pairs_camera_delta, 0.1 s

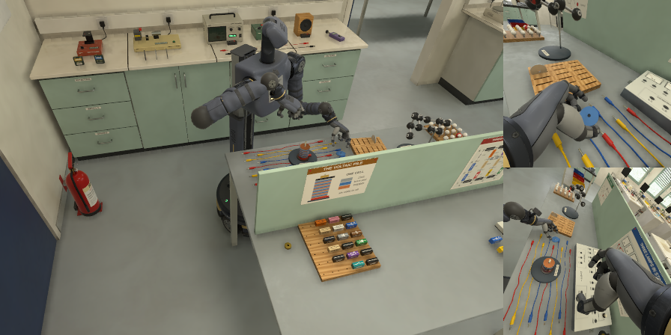R 175 -226 1511, -2 63 77, 99 12 -7, 40, tips 15 9 116, 15 85 117, 7 43 74, -10 40 66, -22 39 60. L 489 -125 1839, -11 99 -1, -99 -11 8, 39, tips 15 -10 124, 15 -84 125, 6 -44 75, -10 -40 66, -21 -39 60. Base. Camera 1238, 3 -71 -70

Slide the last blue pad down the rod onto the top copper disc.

R: position x=+0 y=+0 z=+0 grip=+1 thumb thumb_x=+0 thumb_y=+0 thumb_z=+0 index index_x=+0 index_y=+1 index_z=+1 middle middle_x=+0 middle_y=+0 middle_z=+0 ring ring_x=+0 ring_y=+0 ring_z=+0 little little_x=+0 little_y=+0 little_z=+0 | L: position x=+1 y=+3 z=+1 grip=+1 thumb thumb_x=+0 thumb_y=+1 thumb_z=+0 index index_x=+0 index_y=+0 index_z=+0 ring ring_x=+0 ring_y=+0 ring_z=+0 little little_x=+1 little_y=+0 little_z=+0 | base forward=+0 left=+0 turn_left=+0.0
